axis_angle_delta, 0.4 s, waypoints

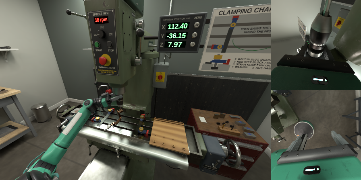R 392 -422 381, 0 0 -100, 0 -100 0, 110. L 590 463 249, 70 -65 29, 68 73 0, 54. Base. Head 32 24. Camera 131 50 552, 77 48 -41, 53 -85 0

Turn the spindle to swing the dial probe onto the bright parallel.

right position: 0.0 -0.1 0.0
left position: -0.1 0.2 0.0; rotation: 0.00 0.00 1.00 23.3; gripper: 4.4
base: 0.0 0.0 0.0
